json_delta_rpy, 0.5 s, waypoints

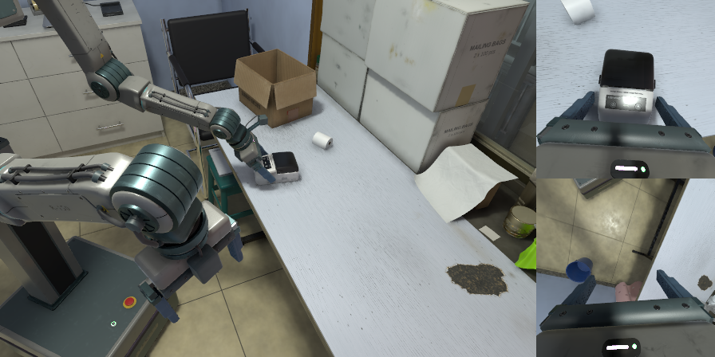R 742 -180 311, 4 15 -99, 37 92 15, 110. L 602 396 39, 48 31 -82, 54 -84 0, 110. Camera 933 -411 762, -28 69 -66, 93 38 0

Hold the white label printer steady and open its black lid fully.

{"right": {"position": {"x": -0.3, "y": -0.2, "z": 0.3}, "rotation": {"roll": 0.0, "pitch": 0.1, "yaw": 0.0}}, "left": {"position": {"x": 8.9, "y": 6.5, "z": -15.3}, "rotation": {"roll": 0.0, "pitch": 0.1, "yaw": 0.0}, "grip": 0.64}}
